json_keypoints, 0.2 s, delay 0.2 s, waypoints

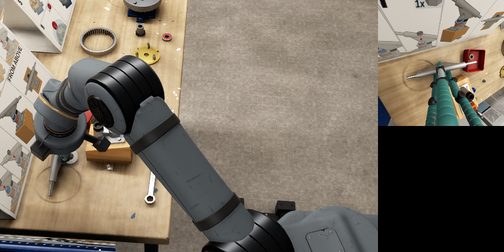R 584 -329 46, 18 -32 -93, 45 -81 37, 25. Camera 317 417 1076, -1 -63 -77, -100 -4 5
{"arm": {"points": [561.9, -289.7, 157.7, 573.5, -310.2, 37.9, 594.2, -347.0, 54.8]}}

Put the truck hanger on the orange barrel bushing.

{"arm": {"points": [544.4, -322.2, 284.6, 549.4, -331.1, 164.6, 559.0, -348.4, 168.0]}}
